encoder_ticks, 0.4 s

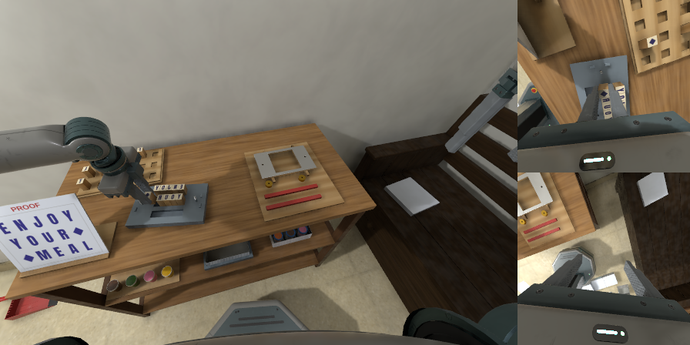R joints 122 82 -89 121 -68 115 -119, 388 -473 326, 0 0 -100, -30 -96 0, 102. L joints 94 64 -104 128 78 -78 -24, 496 324 73, 12 0 -99, 99 0 12, 23. Torso joints 667. Base. Camera 131 -6 589, 65 -4 -76, -6 -100 0
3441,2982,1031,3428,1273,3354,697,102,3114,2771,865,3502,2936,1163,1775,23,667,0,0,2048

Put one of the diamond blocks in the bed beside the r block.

3441,2981,1031,3428,1273,3354,697,102,3103,2758,863,3502,2925,1168,1790,15,667,0,0,2048
